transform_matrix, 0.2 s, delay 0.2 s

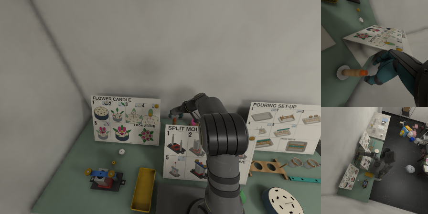R 515 119 162, 35 0 -94, 0 100 0, 25, tips 13 13 104, 13 66 105, 5 37 62. Base. Camera 22 166 715, 72 6 -69, 9 -100 0
matrix: -0.938 -0.002 0.345 0.515 -0.002 1.000 -0.001 0.119 -0.345 -0.001 -0.938 0.162; gripper: 0.025; thumb: 0.013 0.013 0.104; index: 0.013 0.066 0.105; middle: 0.005 0.037 0.062
base: 0.000 0.000 0.000

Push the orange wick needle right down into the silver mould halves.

matrix: -0.942 -0.001 0.337 0.523 0.001 1.000 0.006 0.119 -0.337 0.006 -0.942 0.141; gripper: 0.018; thumb: 0.013 0.018 0.104; index: 0.013 0.061 0.105; middle: 0.005 0.037 0.063
